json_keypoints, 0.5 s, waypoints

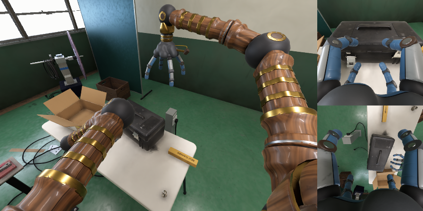R 802 -235 507, 0 0 -100, 0 100 0, 195, tips 0 -110 179, 109 0 179, 0 109 179, -109 0 179. L 788 101 179, 57 -75 -35, -42 -62 66, 100, tips 0 60 179, 60 0 179, 0 -60 179, -60 0 179. Camera 123 -23 844, 76 -19 -62, -25 -97 0
{"right": {"points": [802.7, -235.6, 627.2, 802.4, -343.1, 507.1, 802.2, -127.7, 507.4], "thumb": [0.0, -109.6, 178.9], "index": [109.4, 0.0, 179.0], "middle": [0.0, 109.4, 179.0], "ring": [-109.4, 0.0, 179.0]}, "left": {"points": [720.2, 191.0, 220.4, 763.2, 63.8, 218.6, 813.4, 138.9, 139.1], "thumb": [0.0, 60.2, 178.7], "index": [59.6, 0.0, 179.1], "middle": [-0.2, -59.7, 178.6], "ring": [-59.6, 0.0, 179.1]}}

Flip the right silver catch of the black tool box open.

{"right": {"points": [802.6, -235.5, 627.3, 802.6, -343.2, 507.2, 802.4, -127.8, 507.3]}, "left": {"points": [655.6, 135.2, 251.8, 697.7, 7.7, 250.5, 748.4, 82.1, 170.6], "thumb": [0.0, 60.0, 178.7], "index": [60.0, 0.0, 179.2], "middle": [-0.3, -59.4, 179.0], "ring": [-59.9, 0.0, 179.2]}}
